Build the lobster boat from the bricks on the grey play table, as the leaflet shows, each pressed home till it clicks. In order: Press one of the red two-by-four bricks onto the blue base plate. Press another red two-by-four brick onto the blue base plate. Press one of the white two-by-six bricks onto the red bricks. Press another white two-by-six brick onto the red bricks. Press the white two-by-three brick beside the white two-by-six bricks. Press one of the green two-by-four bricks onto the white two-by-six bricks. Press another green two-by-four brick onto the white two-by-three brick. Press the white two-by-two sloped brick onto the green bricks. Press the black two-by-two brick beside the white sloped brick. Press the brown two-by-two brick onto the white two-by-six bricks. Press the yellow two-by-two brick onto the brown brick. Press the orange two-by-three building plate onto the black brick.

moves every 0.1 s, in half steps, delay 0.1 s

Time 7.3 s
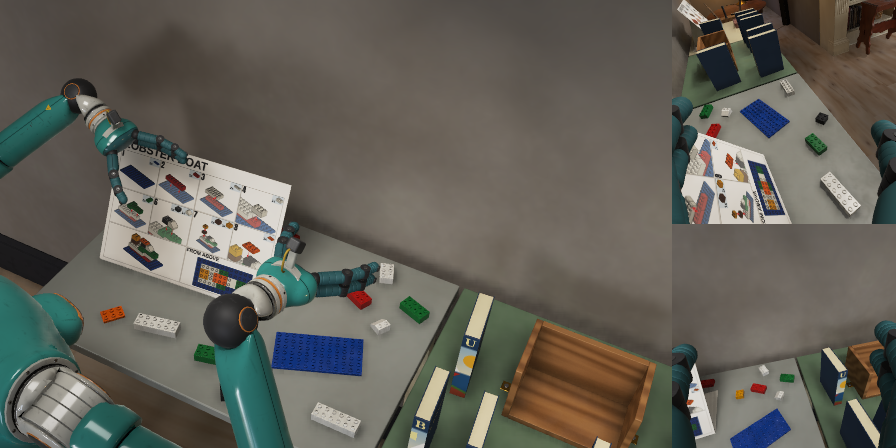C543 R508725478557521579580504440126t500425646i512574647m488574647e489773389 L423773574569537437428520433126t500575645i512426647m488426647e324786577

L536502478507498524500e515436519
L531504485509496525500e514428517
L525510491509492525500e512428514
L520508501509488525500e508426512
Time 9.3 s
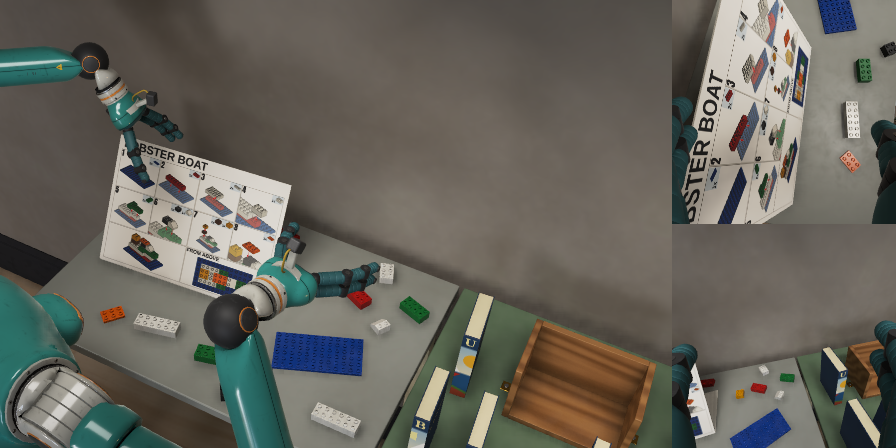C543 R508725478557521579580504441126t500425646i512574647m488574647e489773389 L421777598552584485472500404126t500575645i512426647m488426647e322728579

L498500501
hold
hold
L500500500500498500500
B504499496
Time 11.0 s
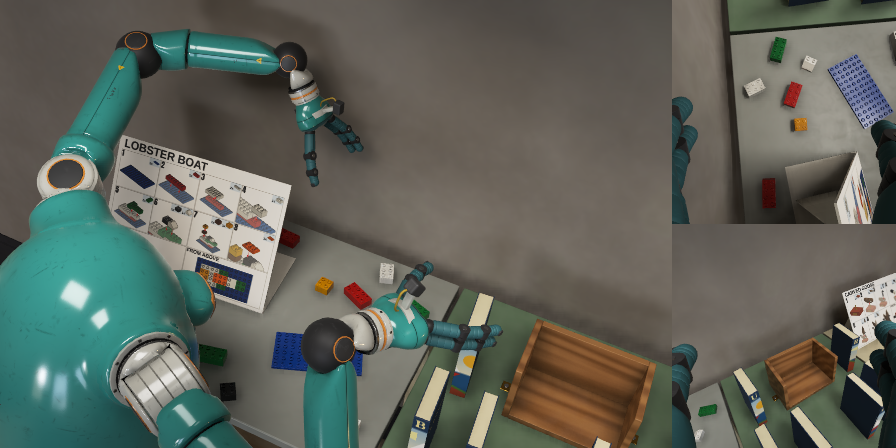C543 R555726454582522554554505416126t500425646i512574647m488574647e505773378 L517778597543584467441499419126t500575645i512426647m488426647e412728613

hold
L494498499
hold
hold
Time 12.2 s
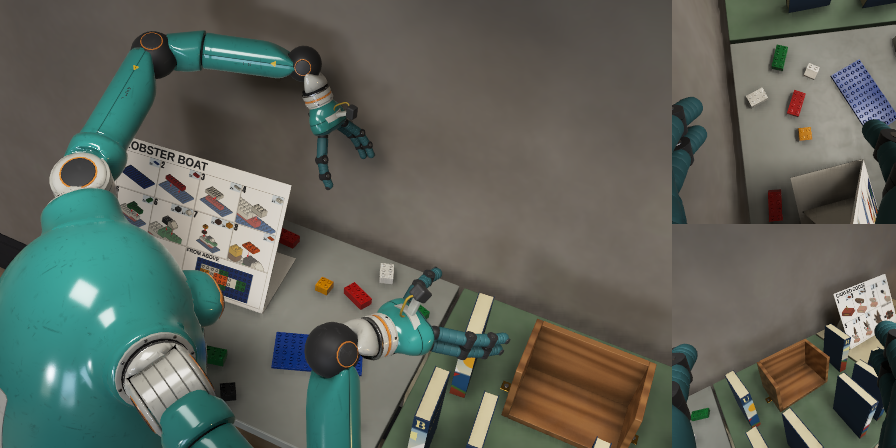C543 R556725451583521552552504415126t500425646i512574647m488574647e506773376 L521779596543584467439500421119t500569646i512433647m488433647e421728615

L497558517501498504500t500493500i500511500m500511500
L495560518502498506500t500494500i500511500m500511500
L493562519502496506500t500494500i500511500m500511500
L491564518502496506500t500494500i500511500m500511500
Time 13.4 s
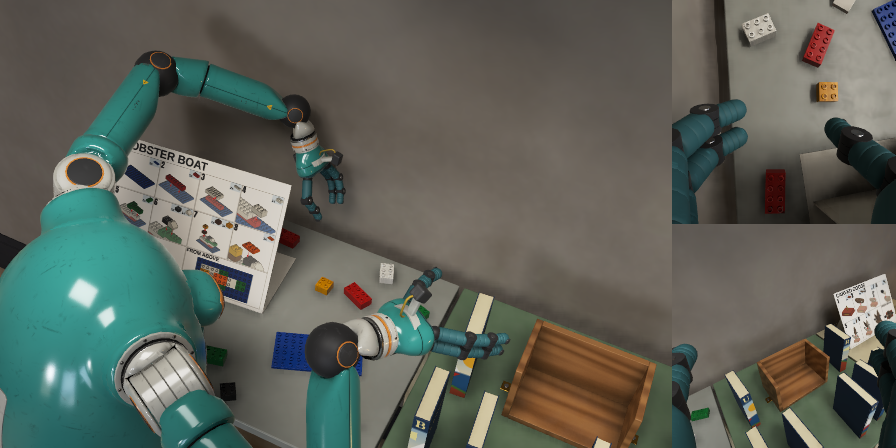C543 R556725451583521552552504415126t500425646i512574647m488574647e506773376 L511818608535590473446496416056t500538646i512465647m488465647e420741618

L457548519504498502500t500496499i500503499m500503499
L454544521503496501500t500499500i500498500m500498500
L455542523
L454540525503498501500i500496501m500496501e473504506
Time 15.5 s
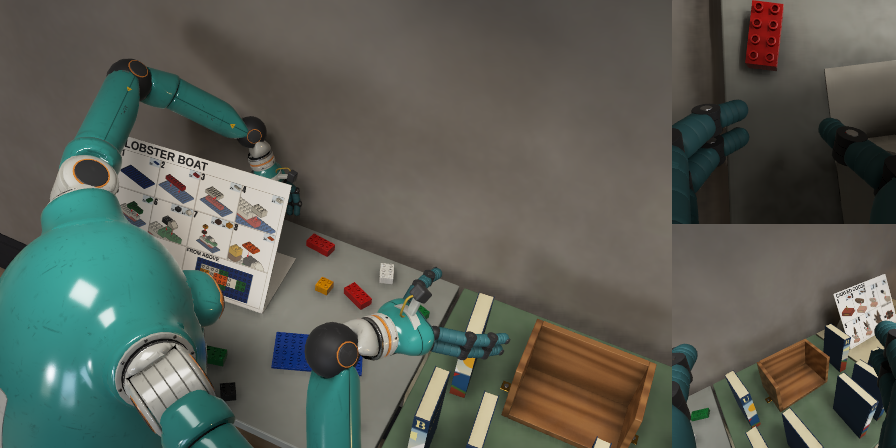C543 R556725451583521552552504415126t500425646i512574647m488574647e506773376 L487842624535591479448500415052t500535645i512466647m488466647e405749622

L530484487525498509500
L547482481528500510500
L567488477524502511500
L575502476514504514500e600498474
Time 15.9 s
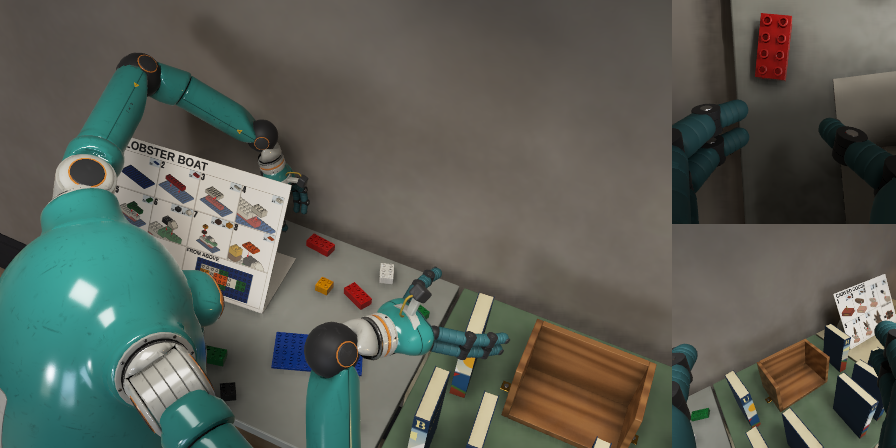C543 R556725451583521552552504415126t500425646i512574647m488574647e506773376 L493839621530595494448511415052t500535645i512466647m488466647e412744620

L570516480505504523500e608518467
L559524485498506530500e603534460
L536522488496504527500
L519516492497502521500
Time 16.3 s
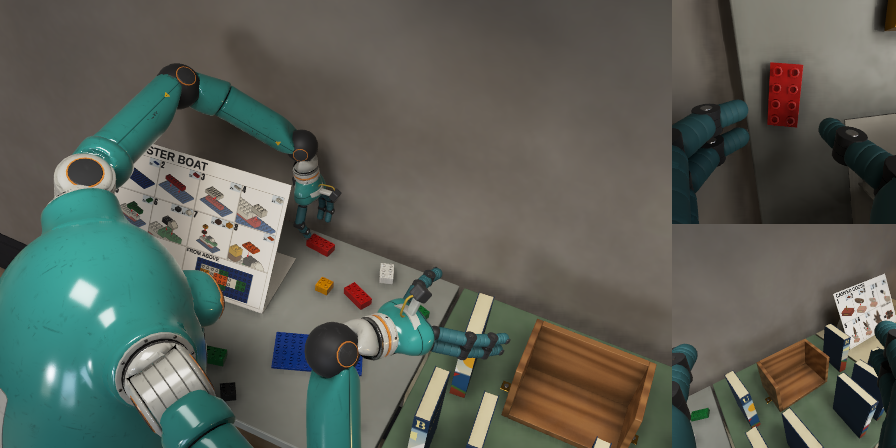C543 R556725451583521552552504415126t500425646i512574647m488574647e506773376 L506841618517599499444509417052t500535645i512466647m488466647e434747614

L508506497
L502502499499500503500
hold
hold
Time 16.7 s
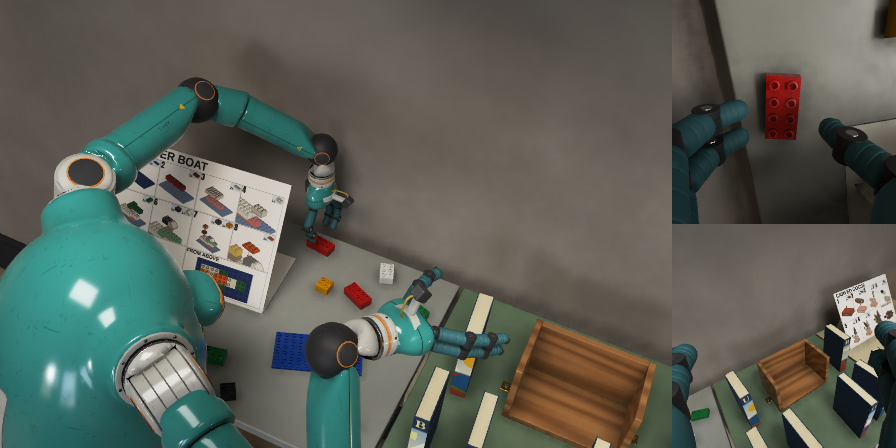C543 R556725451583521552552504415126t500425646i512574647m488574647e506773376 L510844616504600497442500418052t500535645i512466647m488466647e441751610

L500512500502500499500
L500524500503502498500t500496500i500504500m500504500
L497536499503502498500t500495500i500505500m500505500
L498540501505502497500i500505500m500505500
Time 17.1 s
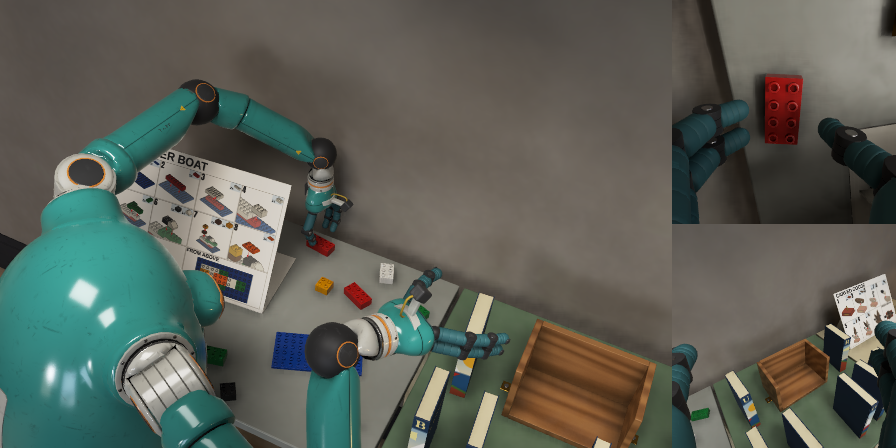C543 R556725451583521552552504415126t500425646i512574647m488574647e506773376 L510847616505600498442502419049t500533645i512467647m488467647e441752610

L500534500t500495500i500505500m500505500
L500522500502500499500t500495500i500505500m500505500
L500510500t500495500i500505500m500505500
L500502500502500499500t500495500i500505500m500505500
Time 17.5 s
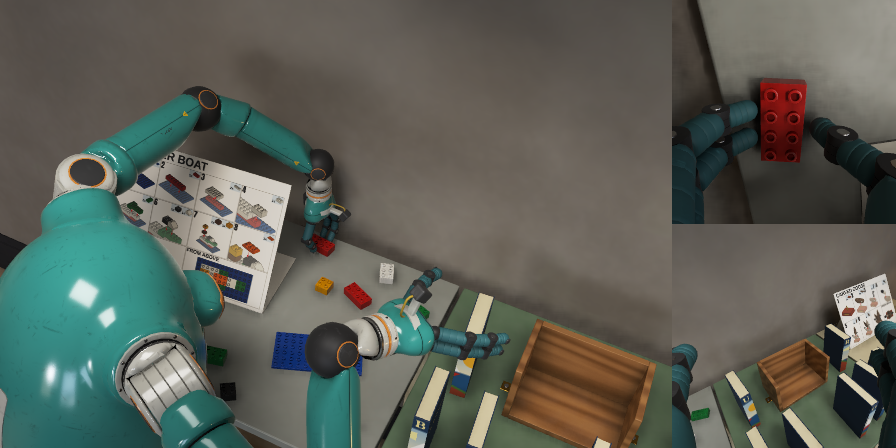C543 R556725451583521552552504415126t500425646i512574647m488574647e506773376 L509854616506600500441504419037t500527645i512473647m488473647e442756609

Lt500495500i500505500m500505500
Lt500495500i500505500m500505500
Lt500501500i500505500m500505500
Lt500489496i500509497m500509497
Lt500476489i500518493m500518493
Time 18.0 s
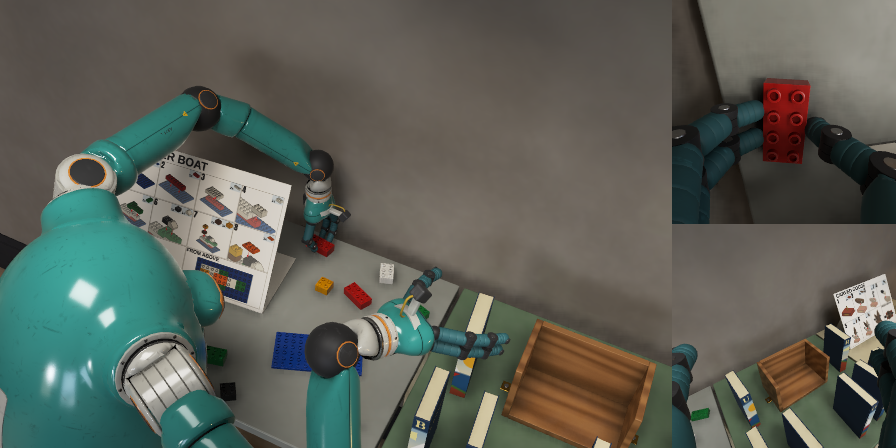C543 R556725451583521552552504415126t500425646i512574647m488574647e506773376 L509854616507600501441505419029t500524646i512478647m488478647e442756609

Lt500466482i500524489m500524489
Lt500467483
L500494500i500524490m500524490
L500486500501500502500
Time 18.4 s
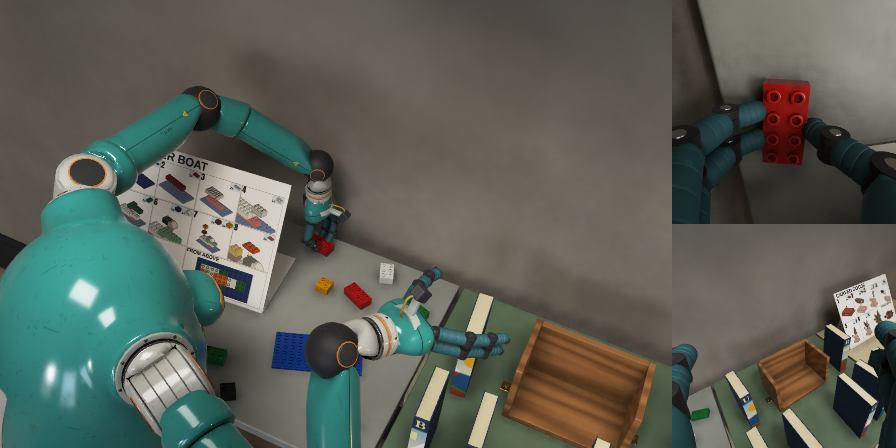C543 R556725451583521552552504415126t500425646i512574647m488574647e506773376 L509854616507600501441505419025t500522644i512479646m488479646e442756610

L502472496502498506500
L504462492502494511500
L507458486506492516500
L509458484508492519500
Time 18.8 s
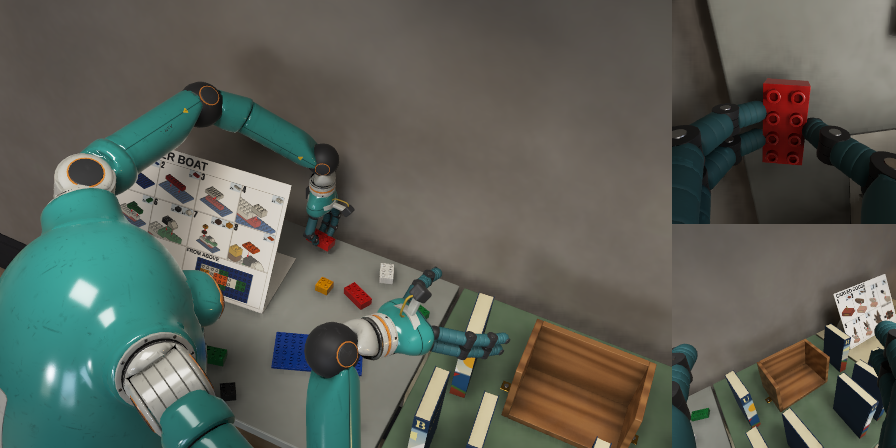C543 R556725451583521552552504415126t500425646i512574647m488574647e506773376 L510847615502600502444503417025t500522644i512479646m488480646e443753609

L507466486507494517500
L505478489504496514500
L502490496503496508500
hold
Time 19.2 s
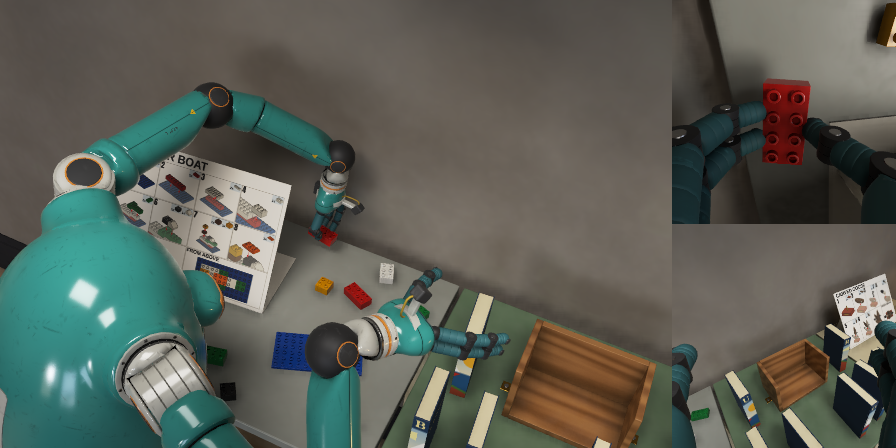C543 R556725451583521552552504415126t500425646i512574647m488574647e506773376 L511841612490599507447500415025t500522644i512479646m488480646e449749604

hold
hold
L498500482500498500500
L495502463499494498500
L488500436499488496500
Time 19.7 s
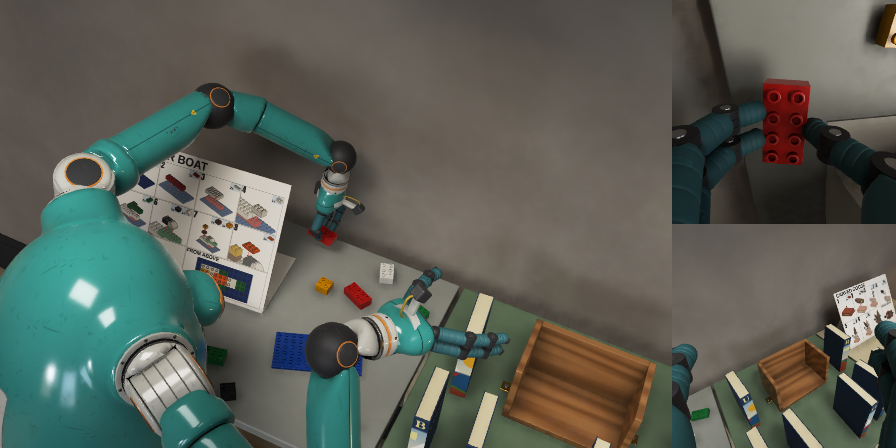C543 R556725451583521552552504415126t500425646i512574647m488574647e506773376 L511841612490599507448500415025t500522644i512479646m488480646e450749603

L483500413500484493500e496464498
L482500397500482493500
L480502391500480493500
L479504389500480493500
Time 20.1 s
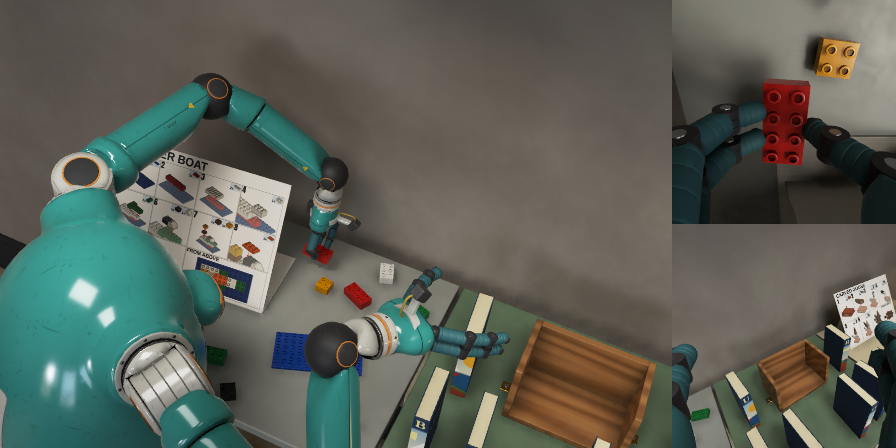C543 R556725451583521552552504415126t500425646i512574647m488574647e506773376 L508841597493600506456502410025t500522644i512479646m488480646e449743603

L481502388500480493500
L480504391498480494500
L479506389498480494500
L480506391497480492500
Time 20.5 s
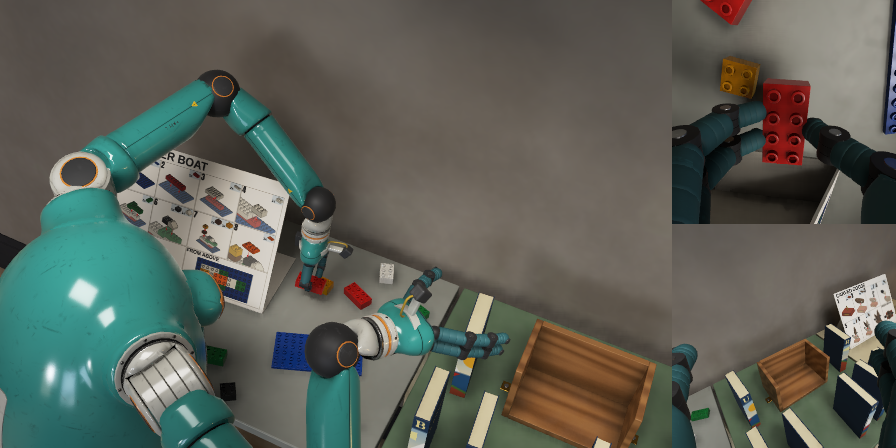C543 R556725451583521552552504415126t500425646i512574647m488574647e506773376 L504842570498600505471505404025t500522644i512479646m488480646e454738598

L482508390497480492500e540488452
L482510397498480494500
L484512407498482494500
L488510431498486494500
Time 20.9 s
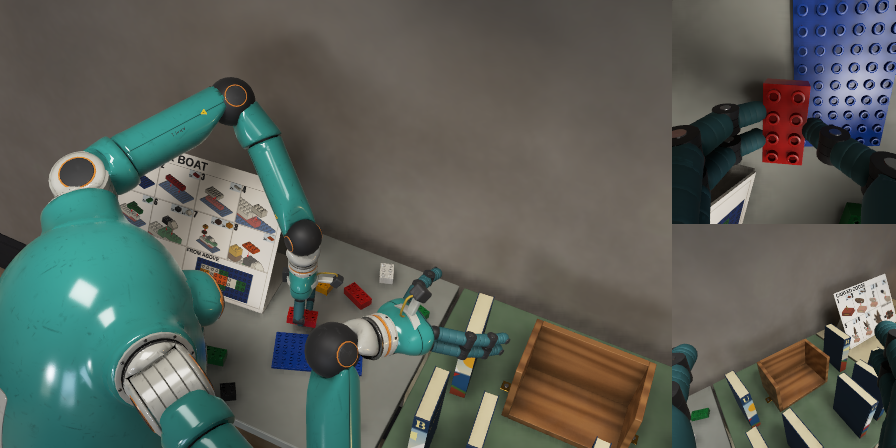C543 R556725451583521552552504415126t500425646i512574647m488574647e506773376 L500843546503600504486505401025t500522644i512479646m488480646e462736588

L494508458498492497500
L497504481499496498500
Lt500469485i500525489m500525489
hold
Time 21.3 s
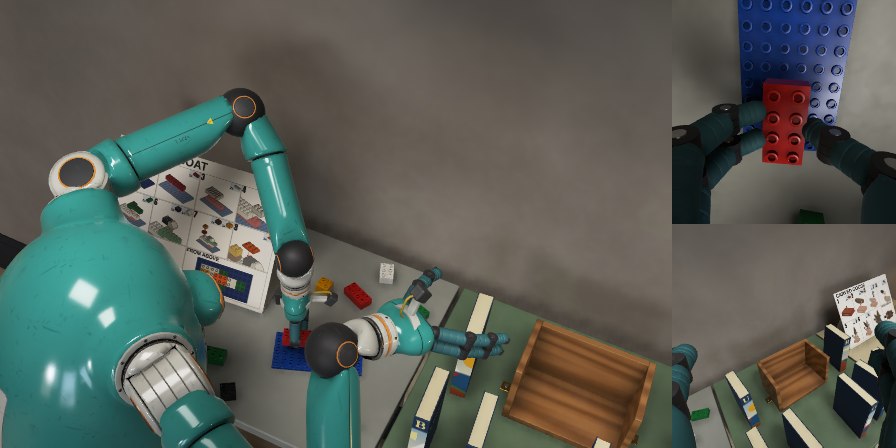C543 R556725451583521552552504415126t500425646i512574647m488574647e506773376 L498845536506600504493504400025t500522644i512479646m488480646e466737582

hold
L499510498
L498520497503498501500
L498524497
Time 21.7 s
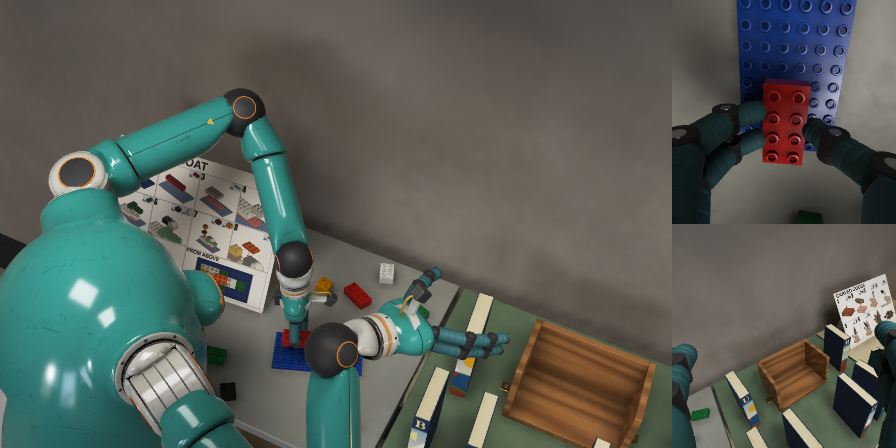C543 R556725451583521552552504415126t500425646i512574647m488574647e506773376 L498846536506600504493504400025t500522644i512480646m488480646e466738582

L498522497
L499518498
L500512500
L500508500
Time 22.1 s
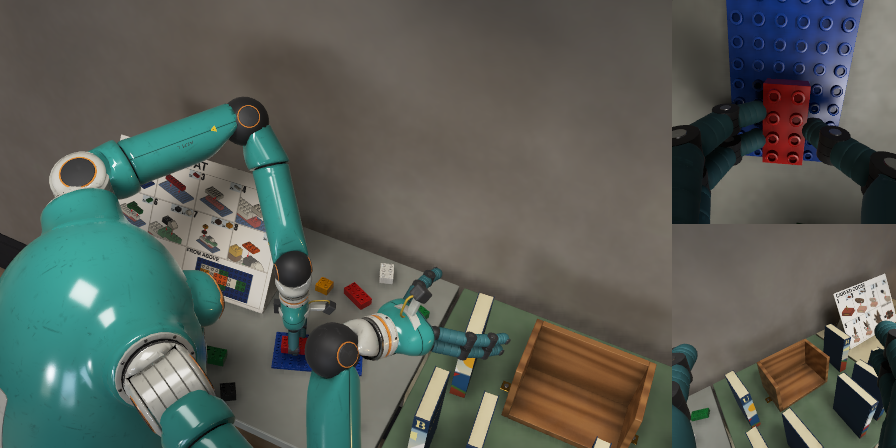C543 R556725451583521552552504415126t500425646i512574647m488574647e506773376 L497851535505600505494505400025t500522644i512480646m488480646e468741581

L500508500
L500512500503500501500
L500520500504500499500
L500526500506500501500
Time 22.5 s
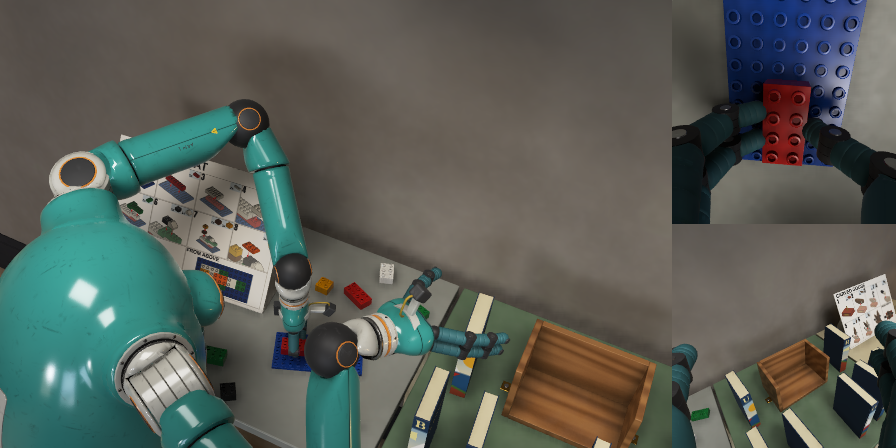C543 R556725451583521552552504415126t500425646i512574647m488574647e506773376 L497852535506600505494506400025t500522644i512480646m488480646e468742580

L500528500506500501500
L500524500
hold
hold
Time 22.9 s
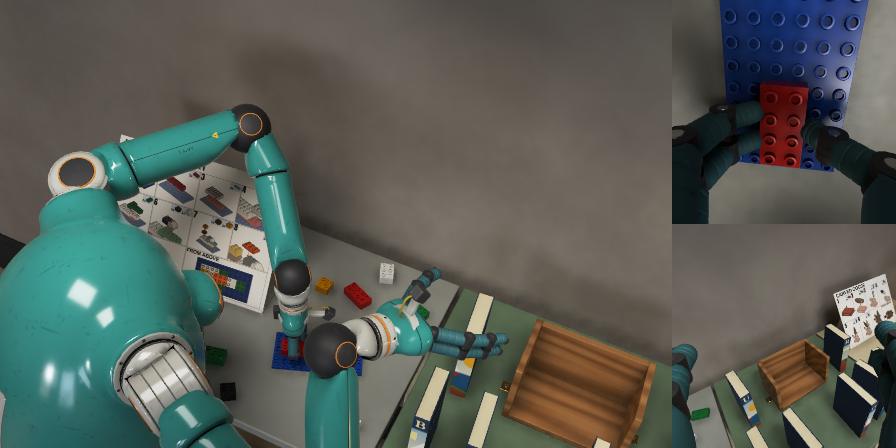C543 R556725451583521552552504415126t500425646i512574647m488574647e506773376 L497853535506599509493509401025t500520643i512478646m488478646e470743578

hold
L499510503t500477490i500520493m500520493
L498500501t500492498i500507499m500507499
L500498500500500500500t500501500i500499500m500499500
Lt500502500i500498500m500498500
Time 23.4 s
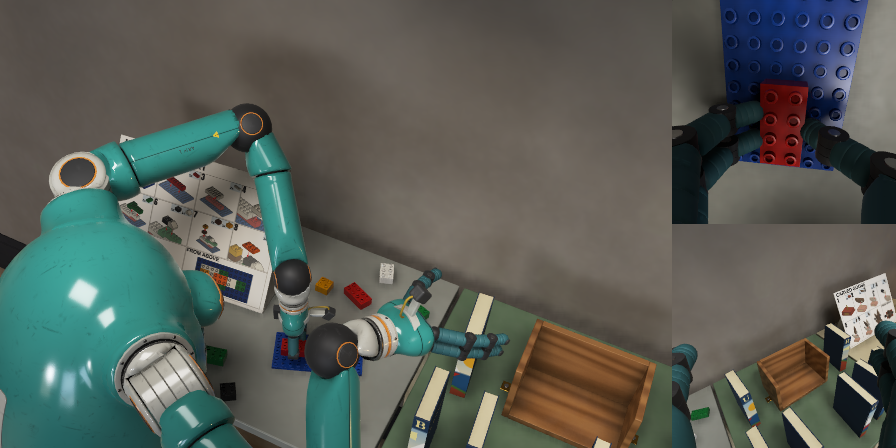C543 R556726451583521552552504415126t500425646i512574647m488574647e506774376 L497853535506599509493509401026t500520643i512477646m488477646e470743578

Lt500503500i500497500m500497500
Lt500503500i500497500m500497500
Lt500503500i500497500m500497500
Lt500503500i500497500m500497500
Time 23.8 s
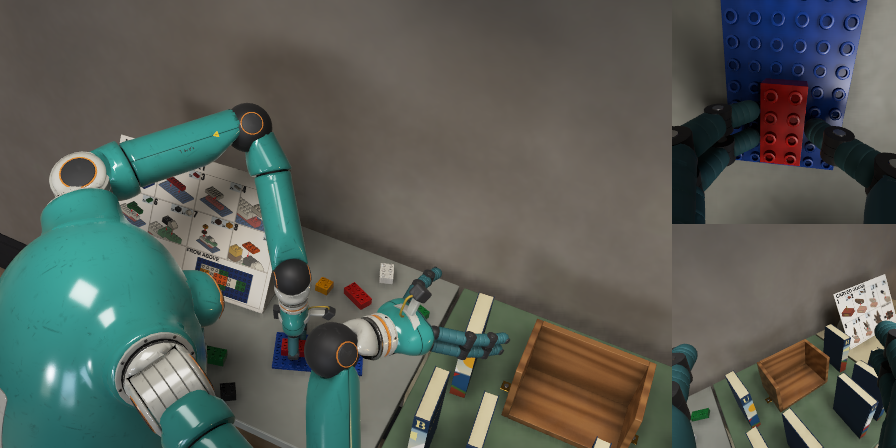C543 R556725451583521552552504415126t500425646i512574647m488574647e506773376 L497853534506599509493509401034t500524644i512474646m488474646e470743578

L498500501t500504501
L500492500t500504501
L501482502t500507501i500496500m500496500e497480499
L506470508498506494500t500507501i500495500m500495500
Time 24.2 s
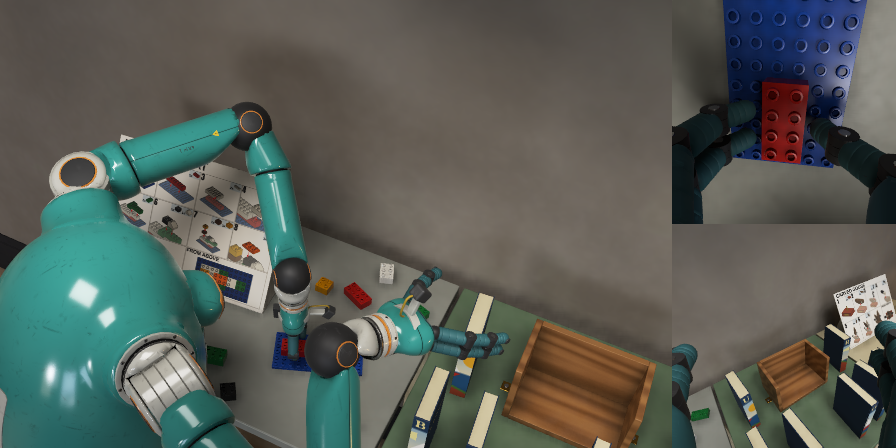C543 R556725451583521552552504415126t500425646i512574647m488574647e506773376 L497851535506599509494509401040t500529644i512471646m488471647e470742578

L515462519498514487500i500495500m500495500
L527462537499524477500
L539466551501532473500
L549474563505538475500
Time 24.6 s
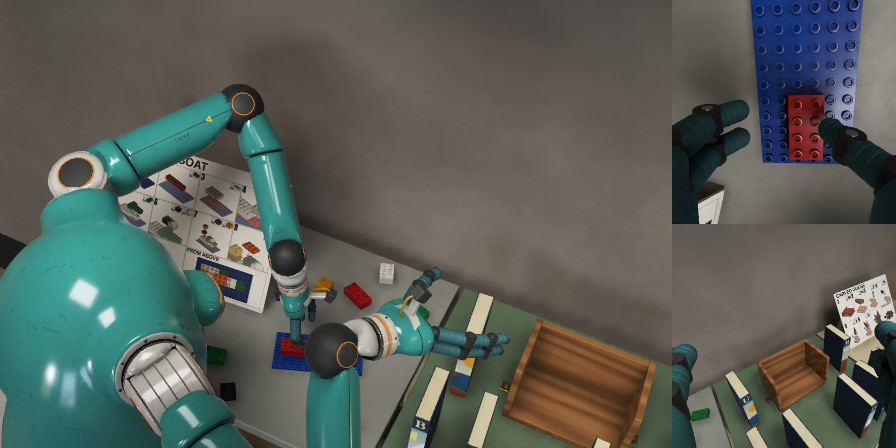C543 R556725451583521552552504415126t500425646i512574647m488574647e506773376 L502843540520598507482510402051t500534645i512466646m488466646e466735582

L559482574509542482500e472478530
L566490581511544491500e483480514
L566496581513544501500
L559500571511538509500
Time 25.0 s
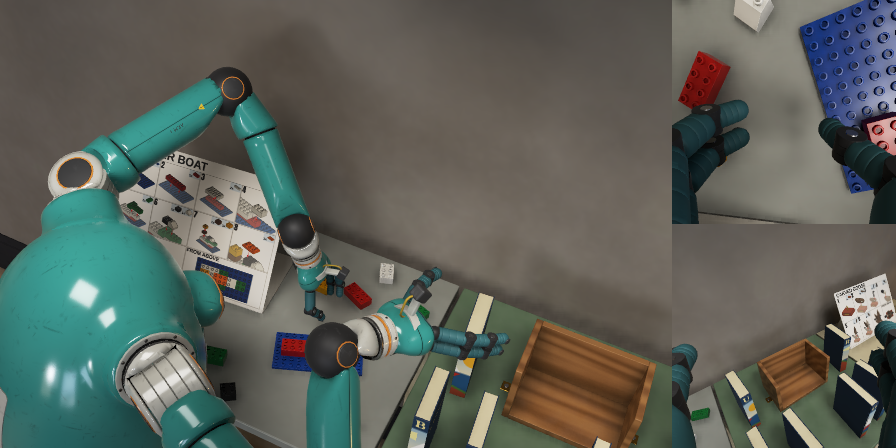C543 R556725451583521552552504415126t500425646i512574647m488574647e506773376 L515840556531595505454520413052t500535645i512466646m488466646e460730589

L553506561506534516500e500534514
L548510554502532521500e497566528
L547514553499532527500e504586521
L541516547495530529500e516590499
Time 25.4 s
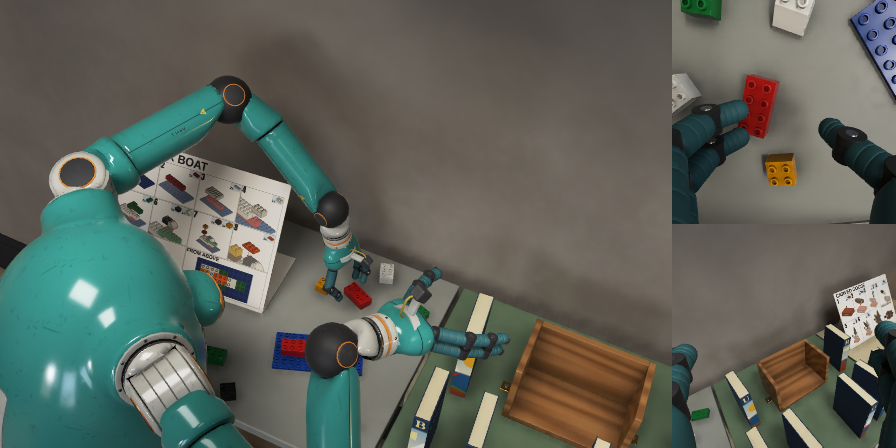C543 R556725451583521552552504415126t500425646i512574647m488574647e506773376 L526841570520598502432515428052t500535645i512466646m488466646e459737592

L528516532493524526500e521570484
L518510519494514516500
L507508507497506507500
L505498504
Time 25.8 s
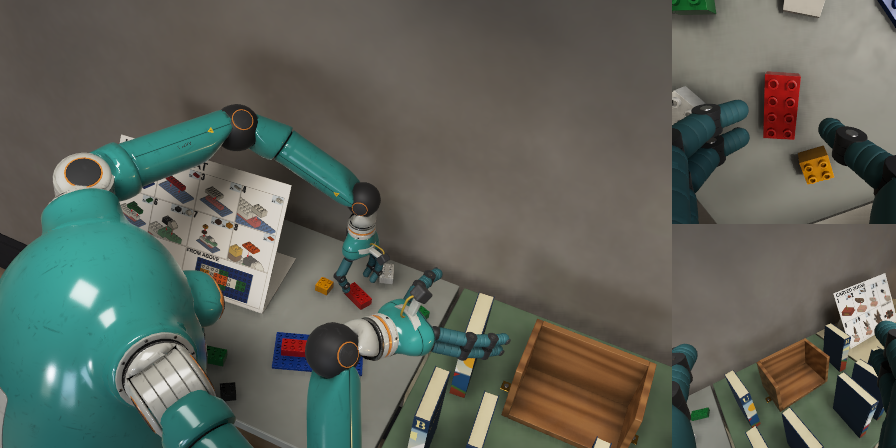C543 R556725451583521552552504415126t500425646i512574647m488574647e506773376 L531844576503600495421499438052t500535645i512466646m488466646e463752590

hold
hold
hold
L499512498502502499500
